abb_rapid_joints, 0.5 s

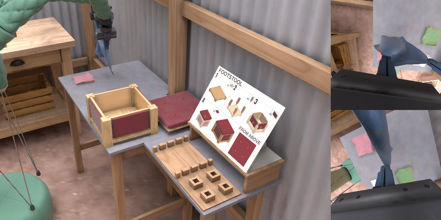R joints 131 11 -147 105 -36 32 145, 754 14 256, 4 25 -97, 99 -17 0, 2. L joints 89 44 -85 105 -90 95 -127, 774 181 300, 0 0 -100, -13 -99 0, 2. Torso joints 725. Base. Camera 43 -1941 1103, 42 74 -53, 87 -49 1
T_ROB_R: MoveAbsJ [131.0,10.7,-146.5,105.1,-36.3,31.7,145.1], vmax, fine, tool0;
T_ROB_R: g_MoveTo 1.7;
T_ROB_L: MoveAbsJ [89.4,44.2,-84.6,104.8,-89.6,94.7,-126.7], vmax, fine, tool0;
T_ROB_L: g_MoveTo 1.7;
Set_torso [725.0];
Set_base [0.0,0.0,0.0];

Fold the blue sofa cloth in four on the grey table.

T_ROB_R: MoveAbsJ [132.1,6.1,-146.9,102.5,-39.6,41.4,143.5], vmax, fine, tool0;
T_ROB_R: g_MoveTo 0.2;
T_ROB_L: MoveAbsJ [87.6,45.7,-85.5,107.2,-91.2,92.9,-120.8], vmax, fine, tool0;
T_ROB_L: g_MoveTo 0.7;
Set_base [-0.2,0.0,0.0];
